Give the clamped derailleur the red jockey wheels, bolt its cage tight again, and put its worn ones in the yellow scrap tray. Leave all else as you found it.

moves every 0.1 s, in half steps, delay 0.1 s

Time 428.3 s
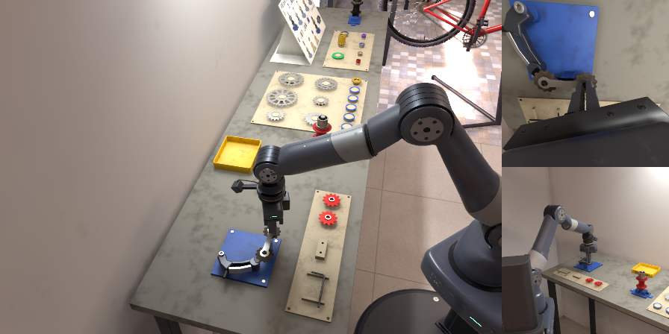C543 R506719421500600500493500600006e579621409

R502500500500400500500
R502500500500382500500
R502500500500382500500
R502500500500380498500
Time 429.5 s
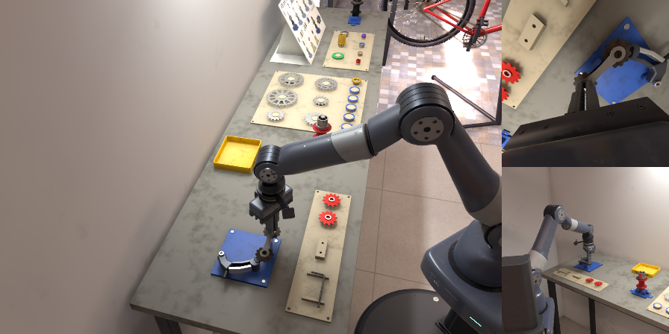C543 R506719421500600500454500411006e579621409

R502500500500380498500
R502498500500380500500
R502498500500380500500
R502498500500382498500
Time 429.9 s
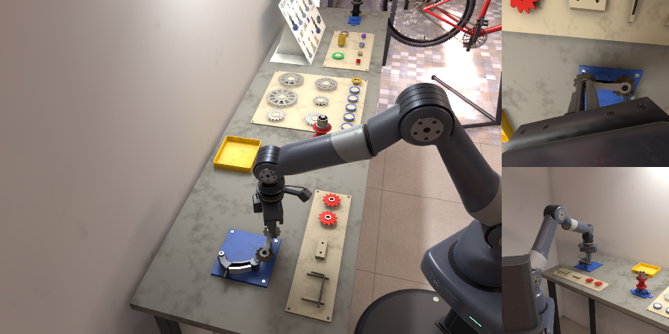C543 R506719421500600500540500408006e579620409

R502498500500378498500
R502498500498380500500
R502498502498380500500
R502498502500378500500
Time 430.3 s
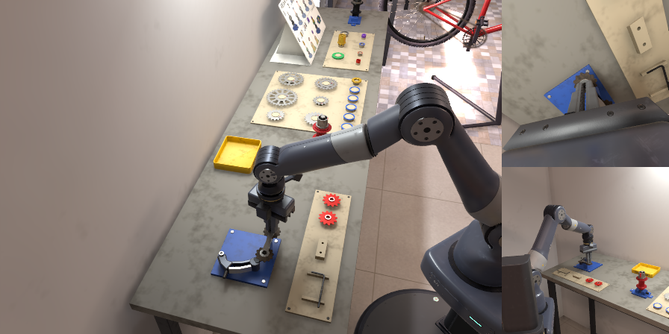C543 R506719421500600500597500475006e579621409

R502500502500380500500
R502500502500382500500
R502498502500378498500
R502500502500378498500
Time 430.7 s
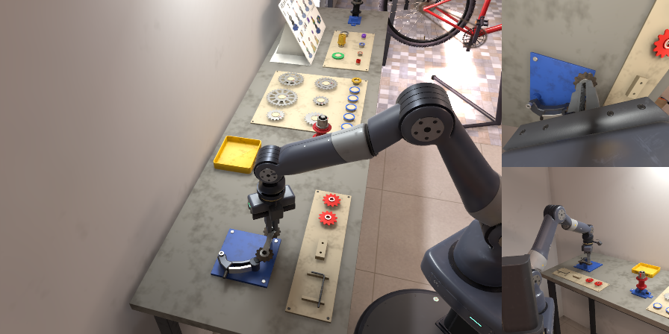C543 R506719421500600500587500550006e579621409

R502500502500388500510
R502500502500430500500
R500500500500474500500
R500498498
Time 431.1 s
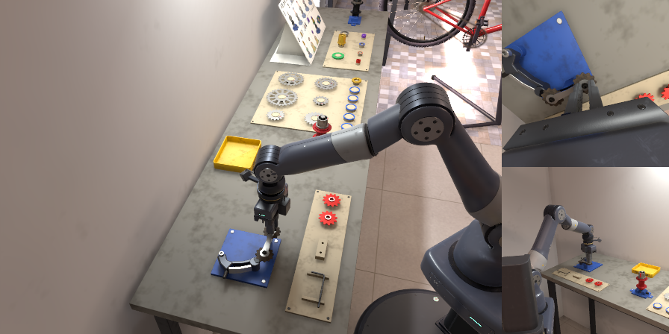C543 R506719421500600500539500592016e579621409

R502498498500508500500
R502498500500550500500
R502498500500594502500
R502498500502614502500
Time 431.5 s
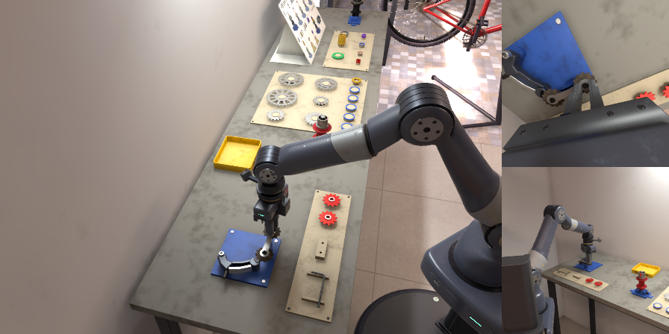C543 R506719421500600500568500573016e579620409

R502498500502620500500
R500500500500620500500
R500500500500622502500
R502498500502620502500
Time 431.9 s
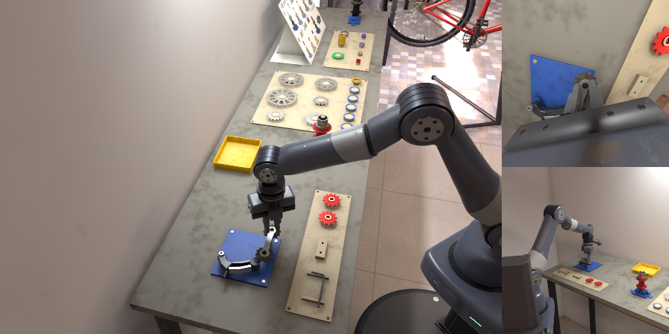C543 R506719421500600500600500492016e579621409

R502498500502620500500
R502500500500620500500
R502500500500620500500
R502498500500620502500
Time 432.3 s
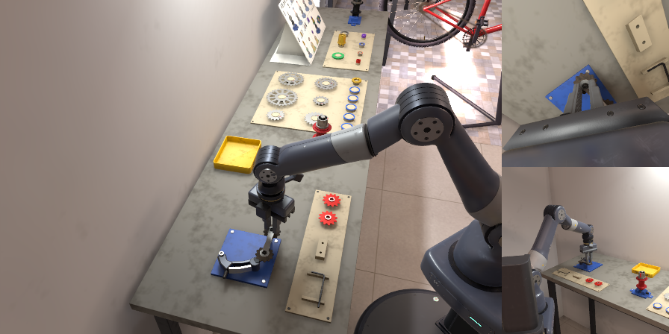C543 R506719421500600500566500425016e579621409

R502498500502620502500
R502498500502620500500
R502498500500622500500
R500500500500620502500
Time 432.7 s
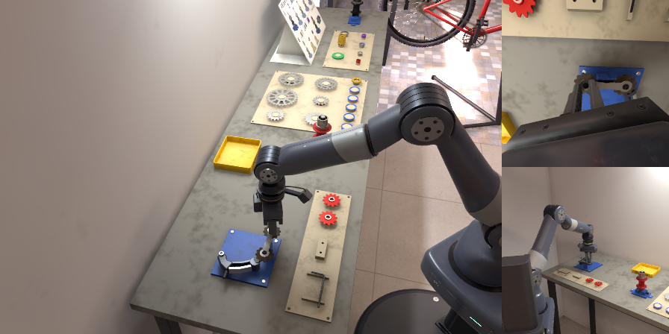C543 R506719421500600500471500404016e579621409

R502498500500620502500
R502498498500620500500
R502498500502620500500
R500500500502620502500
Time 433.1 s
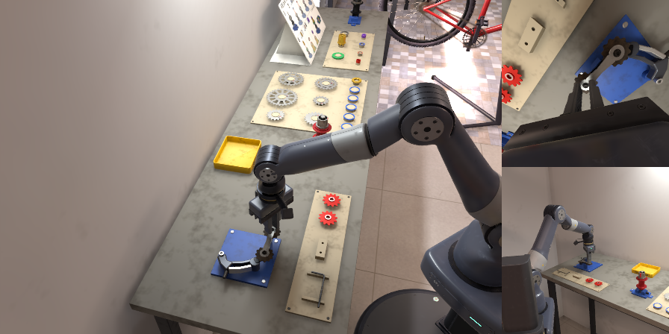C543 R506719421500600500412500453016e579621409

R502500500502620502500
R502498500500620502500
R502498500500620502500
R502498500500620500500
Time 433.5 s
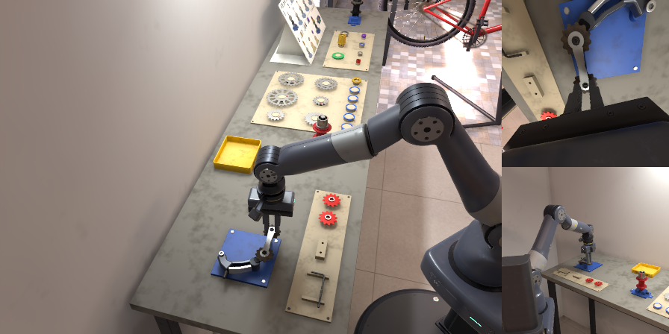C543 R506719421500600500408500539016e579620409

R502500500500620500500
R500500500502620500500
R500498500502612502484
R502498498500570502500
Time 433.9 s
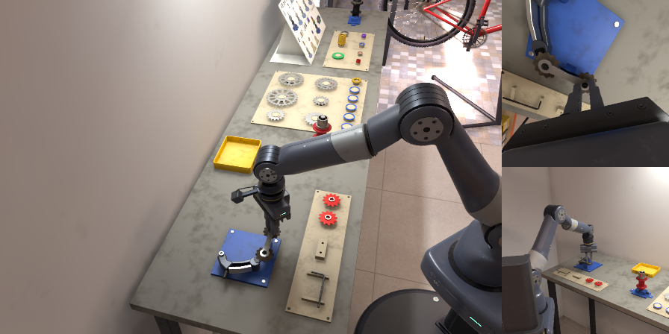C543 R506719421500600500473500596016e579621409

hold
hold
hold
hold
R502498500500450498500
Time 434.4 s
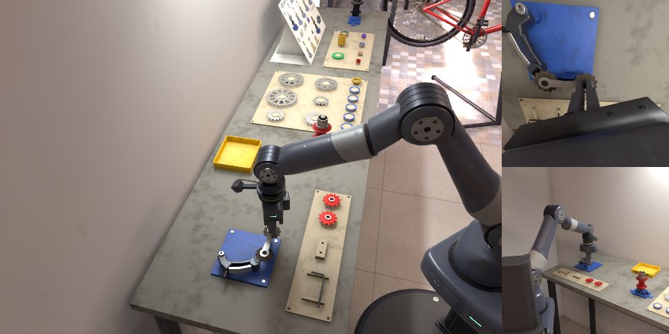C543 R506719421500600500493500600007e579620409

R502498500500400498500
R502498500500382500500
R502498500500380500500
R502498500500380500500
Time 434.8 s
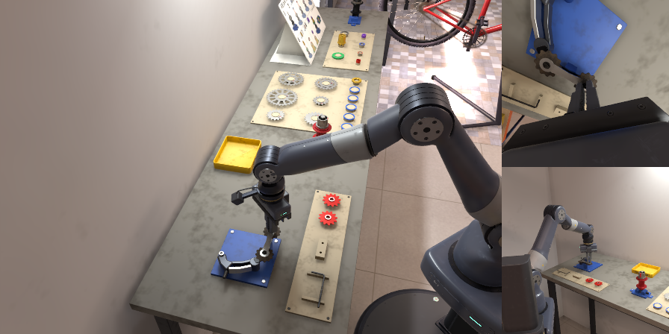C543 R506719421500600500431500572007e579620409

R502498500498380498500
R502498502498380498500
R502498502500382500500
R502498502500382500500
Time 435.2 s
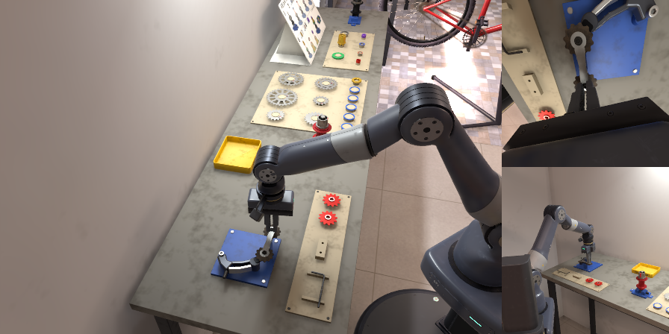C543 R506719421500600500400500491007e579620409

R502498500500380500500
R502498500500378498500
R502498500500380498500
R502498500498378498500
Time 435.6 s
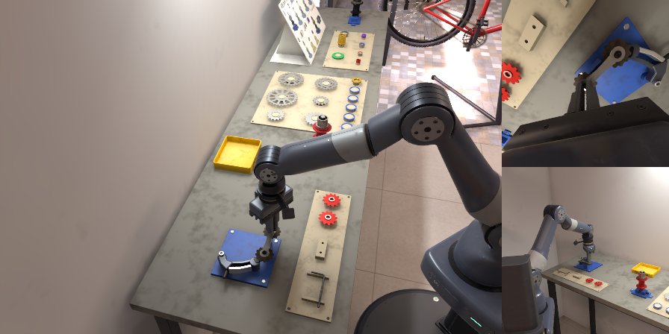C543 R506719421500600500444500417007e579620409

R502498500498380500500
R502498500500380500500
R502498500500380500500
R502498500500378498500
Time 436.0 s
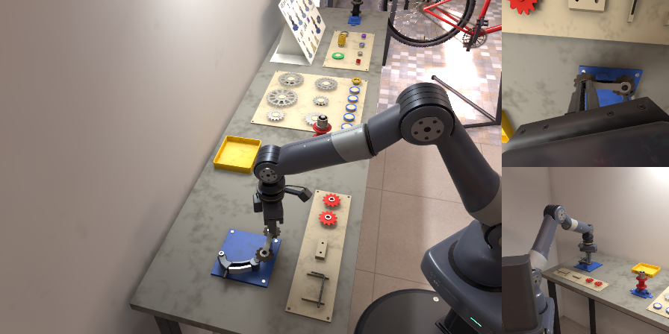C543 R506719421500600500541500409006e579620409

R502498500500380498500
R502498500500380500500
R502498500498380500500
R502498500498380498500
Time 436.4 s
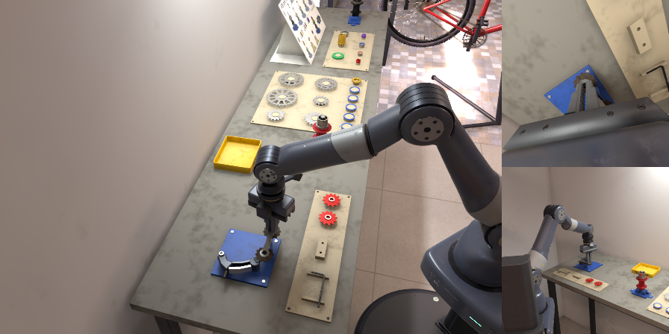C543 R506719421500600500597500474006e579620409

R502498500500378498500
R502498500500378500500
R502498500498380500500
R502498500498380500500
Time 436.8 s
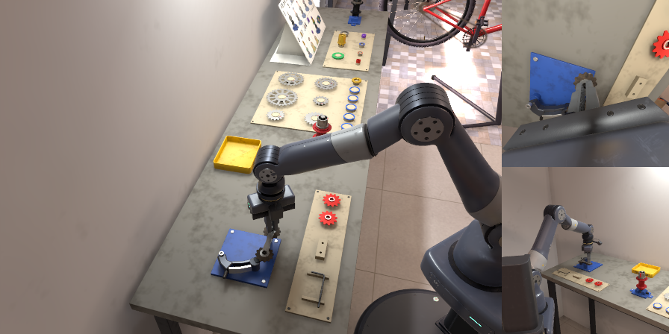C543 R506718421500600500581500559006e579620409

R502500500500386500510
R502500500500430500500
R502498500500474500500
R502498500
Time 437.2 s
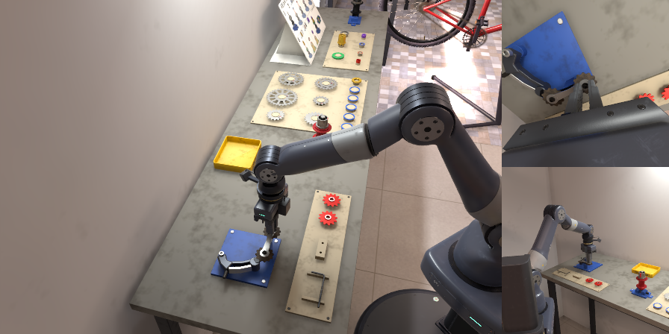C543 R506719421500600500539500592016e579620409

R502498500500508500500
R502500500500550500500
R502500500500594500500
R502498500500616500500
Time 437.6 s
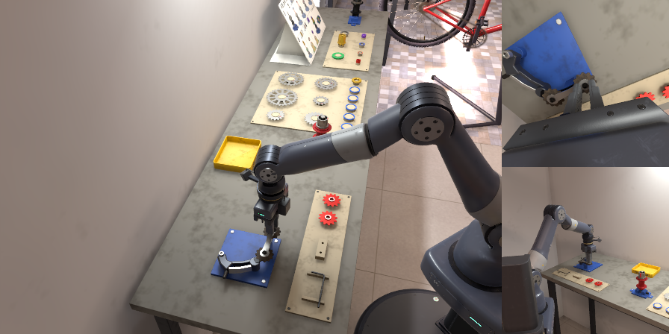C543 R506719421500600500568500573016e579620409

R500498500502620500500
R500498500502620502500
R502500498502622502500
R502498500500620502500
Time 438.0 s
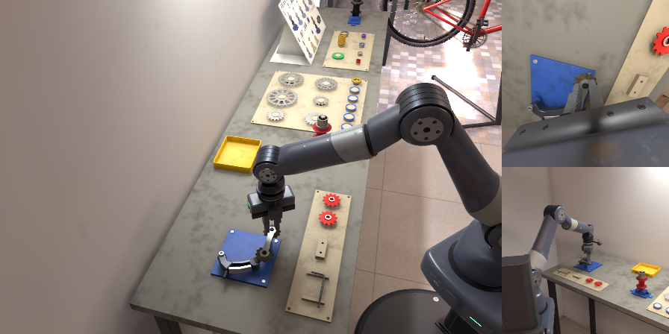C543 R506718421500600500600500504016e579620409

R502498500500620500500
R502498500500622500500
R502500500500622500500
R500500500502620502500
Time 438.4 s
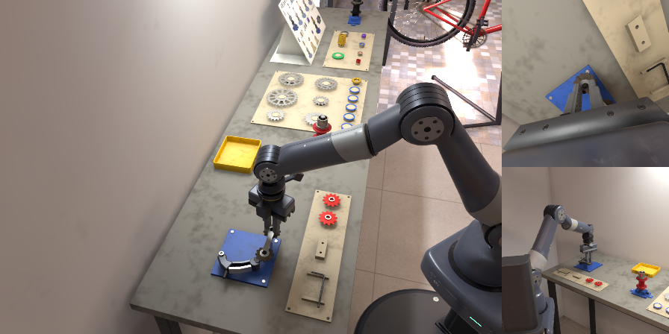C543 R506719421500600500556500417016e579620409

R500498500502618500500
R502498498500618500500
R502500500500622502500
R502498500502622502500
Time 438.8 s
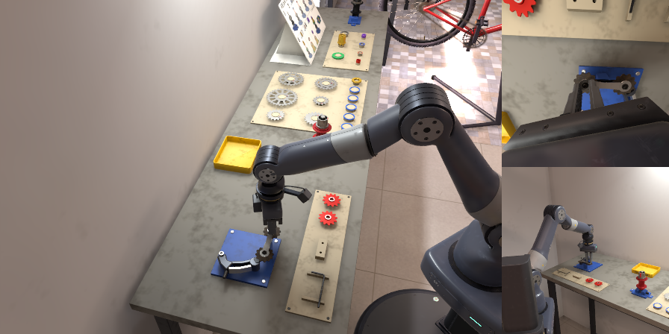C543 R506719421500600500471500404016e579620409

R502498500502620500500
R502498500500620500500
R502500500500620502500
R502498500502620502500
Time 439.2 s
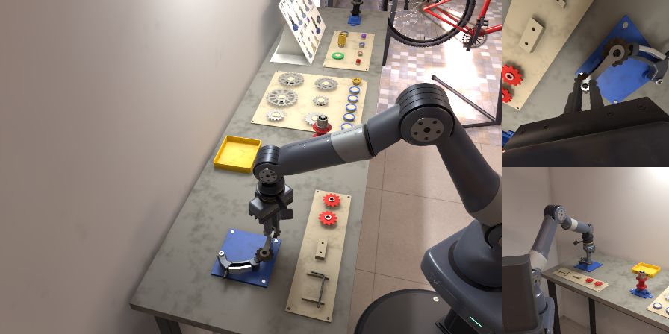C543 R506719421500600500412500453016e579620409

R502498500502620502500
R500498500500622502500
R502500500500622502500
R502500500500620500500
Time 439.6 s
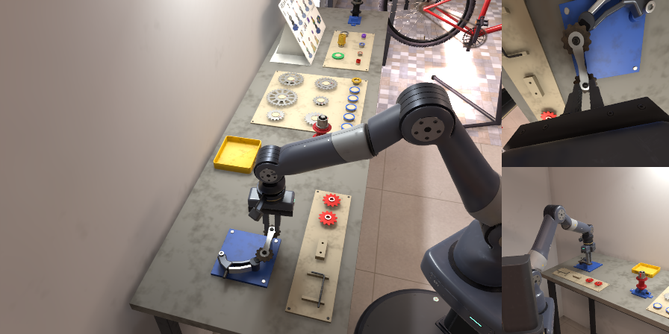C543 R506718421500600500408500539016e579620409

R502498500500620500500
R500498500502618500500
R502498500502612500484
R502500498500572502500
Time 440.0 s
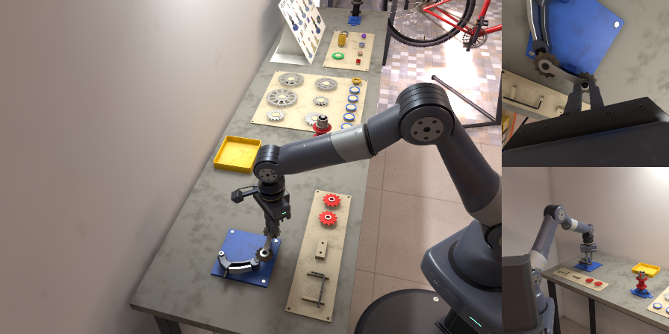C543 R506719421500600500481500598013e579621409

R502498500
hold
hold
hold
R500498500500450500500
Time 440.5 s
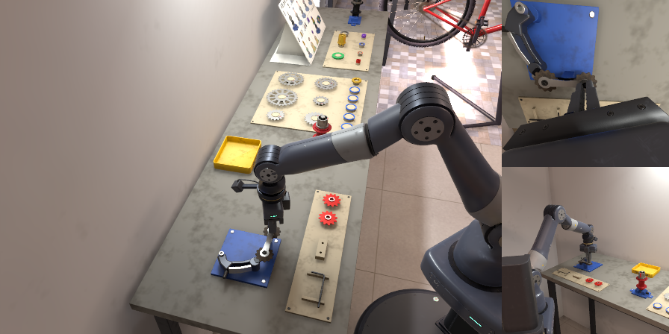C543 R506719421500600500493500600007e579620409

R500498500500400498500
R500498500500380500500
R502498500500380500500
R502498500500380500500
